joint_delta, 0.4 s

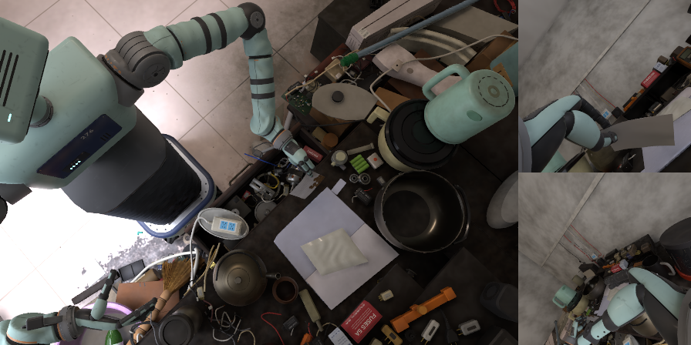R joints 35 64 -11 129 -98 45 -104, 425 -106 393, -16 98 -9, 97 14 -21, 81, tips 13 -10 103, 18 89 104, 3 90 105. L joints 15 77 -50 109 101 60 -61, 500 393 111, 81 3 -59, -59 -2 -81, 0, tips 13 -29 104, 15 -40 104, 5 -37 57. Torso joints 255. Camera 543 139 1135, -15 14 -98, 70 71 0

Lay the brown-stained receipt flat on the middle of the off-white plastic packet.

R500500501501500500501500 L514498509499506498498500t500497499i501505498m500500500
